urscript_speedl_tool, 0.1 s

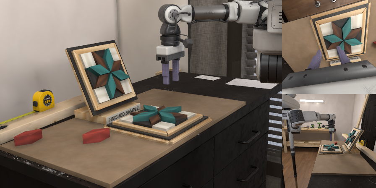R 94 296 1327, 0 100 1, -60 1 -80, 50. Base. Camera 460, -1 25 97, 100 4 0

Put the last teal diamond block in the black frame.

halt
